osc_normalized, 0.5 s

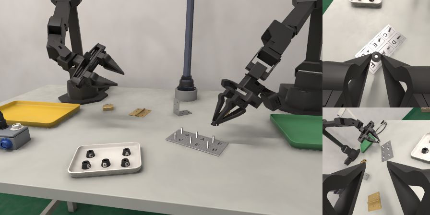R 371 -181 167, 2 93 -38, 75 -27 -61, 40. L 409 110 73, 17 -55 -82, -96 -28 -1, 18. Camera 976 51 304, -93 -16 -34, -17 99 0

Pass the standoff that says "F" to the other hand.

[0.016, -0.007, 0.002, -0.190, -0.171, 0.021, -0.20, 0.002, 0.009, -0.084, 0.142, 0.020, 0.011, 0.56]
